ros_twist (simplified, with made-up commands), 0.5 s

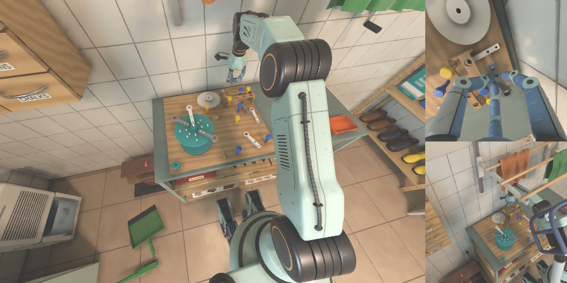R 660 -72 115, 16 -2 -99, 60 -79 11, 12, tips 0 -12 146, 16 10 148, -10 3 145. Base. Camera 54 193 596, 48 -12 -87, -25 -97 0

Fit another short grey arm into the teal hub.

twist: {linear: {x: -0.192, y: 0.181, z: 0.043}, angular: {x: -0.03, y: 0.05, z: 0.56}}
gripper: {position: 0.000}
thumb: {thumb_x: 0.000, thumb_y: 0.000, thumb_z: 0.000}
index: {index_x: 0.001, index_y: -0.002, index_z: 0.000}
middle: {middle_x: 0.001, middle_y: 0.005, middle_z: 0.000}
cmd_vel: {linear: {x: 0.000, y: 0.000}, angular: {z: 0.000}}
